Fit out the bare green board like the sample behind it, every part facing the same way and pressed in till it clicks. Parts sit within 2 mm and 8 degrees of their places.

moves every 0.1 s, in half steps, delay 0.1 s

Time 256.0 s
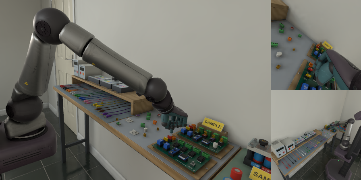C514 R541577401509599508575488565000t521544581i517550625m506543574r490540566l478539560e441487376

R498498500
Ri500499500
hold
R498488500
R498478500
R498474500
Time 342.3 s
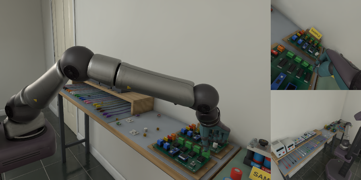C514 R568579378503600502576497565000t515541624i517552626m507544568r490541561l479540555e463511366

R500526498500500502500
R502504500500500500500
R502500500
hold
hold
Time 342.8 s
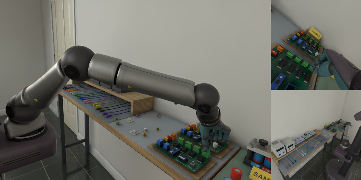C514 R569578379502600501576497565000t515540625i517550625m507544568r490541561l479540555e463511367

hold
R498500500t501514496i502487495
R498496500t502523491i504478489m500500499r500500499l500500499
R498494500t504531486i506471484m500501498r500501498l500500498
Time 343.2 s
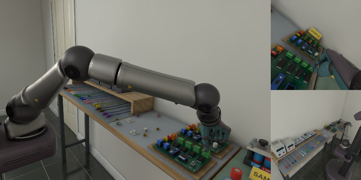C514 R569578379502600502576497565000t515539625i517550625m507544568r490541561l479540555e463511366

R498492500t501509497i501495498r500500498
R498490500497500494500t502504498i500500499m500500501r499500500l501500500
R496488498495502487500t502496500i499508501m500499505r500500503l500500502
R494490497494504483500t501490500i498512500m500499507r500500504l500499506
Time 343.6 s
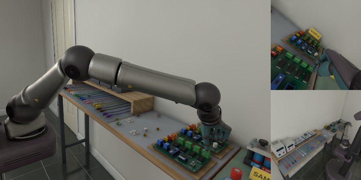C514 R569577378503600501576497565000t514541624i517551625m507545567r490541559l478540553e462510367

R494492497494504483500t500490500i498511500
R494494497493502487500t500493500i499508500r500500502l501499503
R496496500495502491500m500500501r500500502
hold
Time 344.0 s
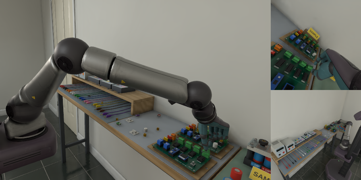C514 R569576378512599497576492564007t515531624i515563625m507544573r490541563l478539559e458506366

Rt500499500l500500501
Rr500499501
hold
Rr500499501
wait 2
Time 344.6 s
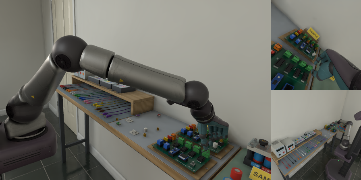C514 R569576378514599496577492564009t515530624i515564625m507544574r490540566l479539560e457505366

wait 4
R496506504494498495500
R491512507489496491500
R491518509489496489500
R491518507491496491500
R496518504
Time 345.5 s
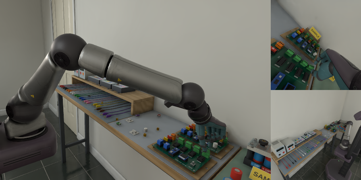C514 R568578379518598492575492565009t515530624i515564625m507544574r490540566l479539560e456503366

R496516502
R498510500
hold
hold
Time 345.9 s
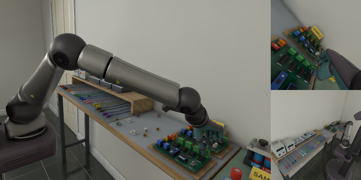C514 R568581379520597490574492566009t515530624i515564625m507544574r490540566l479539560e456503366

Rt500505500i500495500
hold
Rt500505500i501494500
Rt500504500i501494500
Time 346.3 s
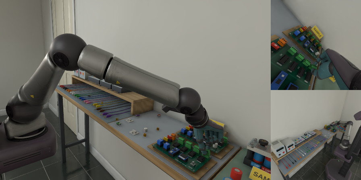C514 R568581379520597490574492566003t515533624i515560626m507544574r490540566l479539560e456503366

Rt500504499i501495499l500500499
Rt501515495i502485494m500500498r500500498l500500498
Rt503525489i505476488m500500497r500500497l501500497
Rt503527488i505474487m500500497r500500497
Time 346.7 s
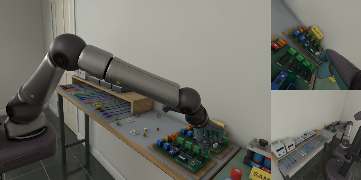C514 R568581379520597490574492566001t515535624i516557625m507544573r490540565l478539559e456504366

Rt503528488i505473487m500500497r500500497l501501497
Rm500500497r500500497
Rm500500497r500500497l500500498
Rm500500497r500500497l500500498
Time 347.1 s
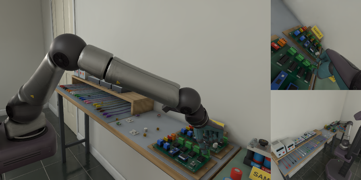C514 R568581379520597490574492566000t515536624i517557625m507544569r490540561l479540555e456503366

hold
Rt504527488m500500497r500501498l500501498
hold
R498492500m500500497r500501498l500501498
R498484500502500502500
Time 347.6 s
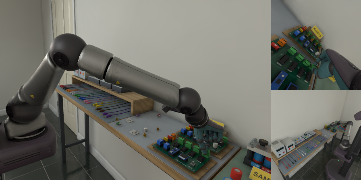C514 R568581379520597490574492566000t515536624i517557625m507544565r490541558l479541552e456503366

R498484498509502509500
R500488496517502516500m500501499r499501499l500501499
R503496494526502525500
R505498494531502531500
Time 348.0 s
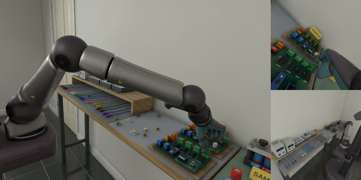C514 R568579379514599496575492565000t515536624i517557625m507545563r490542556l478542551e457505366

R505498494529504531500
R502498496526504527500
R500498496518502518500
R498500496511500511500
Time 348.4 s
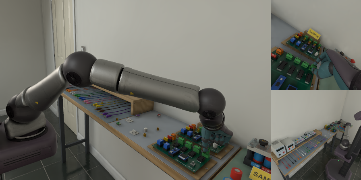C514 R569579378496599513578495563000t515536624i517557625m507545563r490542556l478542551e464514365

R498500498506500505500
hold
R498498502
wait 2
R498498500
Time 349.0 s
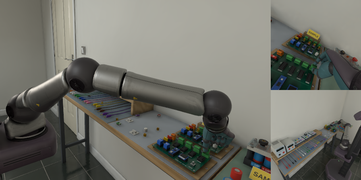C514 R569579378493598516578495562000t515536624i517557625m507545563r490542556l478542551e467518364

hold
Rt505527488r500501500
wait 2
R498498500500504500500
R496500500498508498500
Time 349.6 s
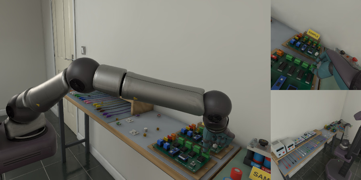C514 R569579378493598516578495562000t516536624i517557625m507545563r490543556l478542551e467518364

R496500500498512496500
R496500500498512496500
R498500500
R498502500498504498500
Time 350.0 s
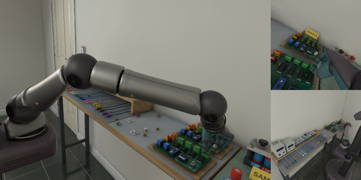C514 R569580378495599516581494558000t516536624i517557625m507545563r490543556l478542551e465515364

R498502500
R498502500
R498504500500500500500
R498504500
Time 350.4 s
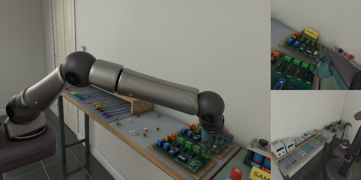C514 R569580378497599515582494556000t516536624i517557625m507545563r490543556l478542551e464514364

hold
hold
hold
hold
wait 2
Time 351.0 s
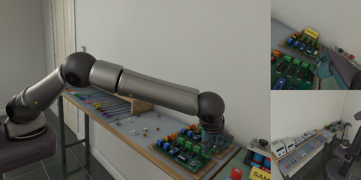C514 R569581378496599515582494556000t516536624i517557625m507545563r490543556l478542551e464515364

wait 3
R496498502
R496494502
hold
hold
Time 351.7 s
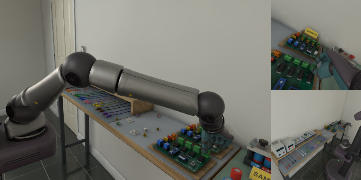C514 R569581378496599515582494556000t516536624i517558625m507545563r490543556l478542551e464515364

R498496500500498496500
R496496500503496492500
R496496500503496488500
R496498500503496488500
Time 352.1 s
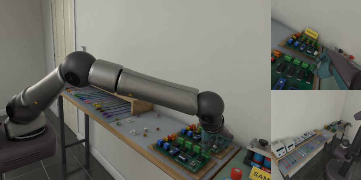C514 R569580378498599516582493557000t516536624i517558625m507545563r490543556l478542551e464514363

hold
R496500500
R498502502
R498504500
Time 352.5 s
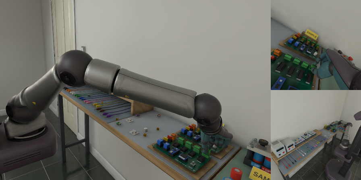C514 R569580378503599517580488558000t516536624i517558625m507545563r490543556l478542551e462514361

R498506500t505527488
R498508500
R498508502
R498508502
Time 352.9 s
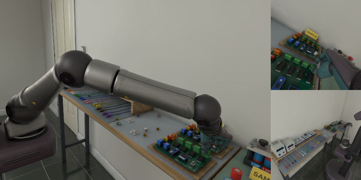C514 R569581378503598517580488558000t517536624i517557625m507545563r490543556l478542551e462514361

hold
R498508504
R496508504
R496508502
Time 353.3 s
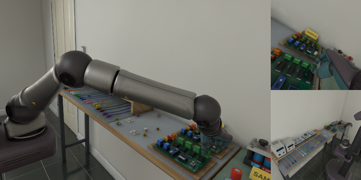C514 R569581378503598517580487558000t517536624i517557625m507545563r490543556l478542551e462514361

hold
R496510500
hold
R498512502500498502500
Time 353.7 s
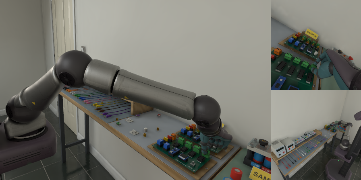C514 R569581378503598517580487558000t517536624i517558625m507545563r490543556l478542551e462514361

R498516502
R496520502
R496526502
R496530502
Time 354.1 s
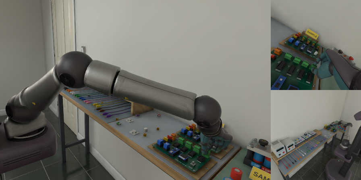C514 R569581378503598517580487559000t517536624i517558625m507545563r490543556l478542551e462515361

R496534500
R496536500t501526489
hold
hold
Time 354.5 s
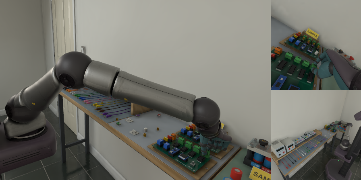C514 R568583378503598517580487559000t517537624i517558626m507545563r490543556l478542551e462515360

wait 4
R498512500
R498508500
R498504500
R498502500t502519493i503478491
R498500500t501507498i501492498
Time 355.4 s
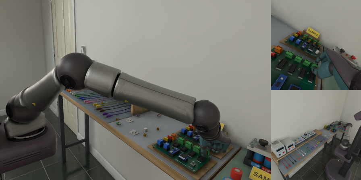C514 R568584378502598517580488559000t516537624i517558626m507545563r490543556l478542551e463515360

R500500500t500499500i501501500
Rt500497500i501503500
Rt500497500i500504500
R498498500
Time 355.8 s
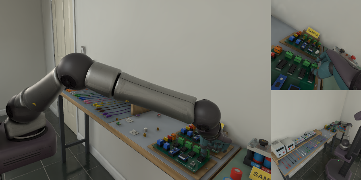C514 R569584378502598517580488559002t516535624i517560626m507545563r490543556l478542551e463516361

R496494502498500498500t499496500i499504500m500500501r500500501l500500501
R494492501493500493500t499494500m500499505r500500503l500498504
R492488503485500487500t498493501m500499506r500499503l500499503
R491486505474502479500t498492501m499500505r500498506l500499504
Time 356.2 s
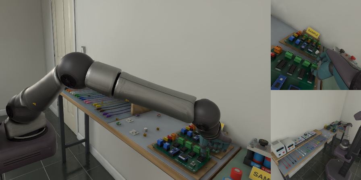C514 R569584378503599516580488559006t516533623i516564626m507544564r490542557l478541552e462514361

R489486507468502477500i499500500m499500502r500499504
R489488507468500477500t499493501m500500502r500500504l501498504
R489490507474500479500m500500502r500500502
R492492503481500484500m500501503r500500502l501499503
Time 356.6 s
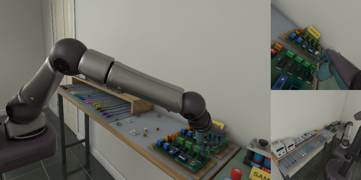C514 R568582379516599499579488561011t515528624i515565626m506544569r490541563l478540557e457505364

R496494504487500491500t500501501m500500502r500500502
Rt501504500m500500502
Rm500500502r500499501
Rm500500502
